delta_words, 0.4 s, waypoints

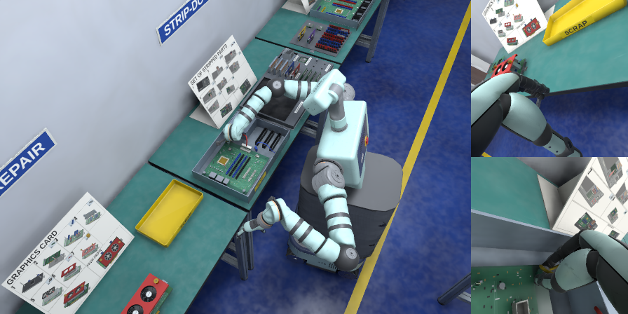R -130 1484 1198, 0 100 1, -28 -1 96, 1, tips 13 30 105, 13 51 107, 5 37 58. L -21 1399 651, 0 100 0, 98 0 18, 81, tips 13 10 103, 18 -89 104, 3 -90 105. Base. Camera 1511, -5 80 59, 100 6 0

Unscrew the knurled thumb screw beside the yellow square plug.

R down 1 ccw 38 tipright 1 close 1t501514495i503484495m500500497 L right 0 tipaway 0 B500500500
